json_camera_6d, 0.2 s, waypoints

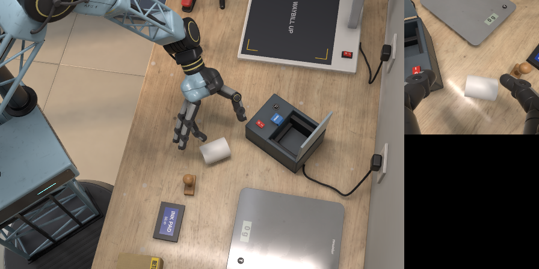R 48 -26 1574, 38 84 39, -88 46 -13, 100, tips 0 -68 177, 30 122 159, 0 55 179, -30 122 159. Camera 1582, -9 -41 -91
{"arm": {"position": [0.048, -0.026, 1.574], "rotation": [0.284, 0.293, -0.913, -0.880, 0.458, -0.127], "gripper": 0.100, "thumb": [0.000, -0.068, 0.177], "index": [0.030, 0.122, 0.159], "middle": [0.000, 0.055, 0.179], "ring": [-0.030, 0.122, 0.159]}}

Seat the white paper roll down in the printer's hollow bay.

{"arm": {"position": [0.023, -0.023, 1.609], "rotation": [0.238, 0.323, -0.916, -0.914, 0.393, -0.099], "gripper": 0.106, "thumb": [0.000, -0.065, 0.176], "index": [0.030, 0.125, 0.158], "middle": [0.000, 0.064, 0.178], "ring": [-0.030, 0.125, 0.158]}}
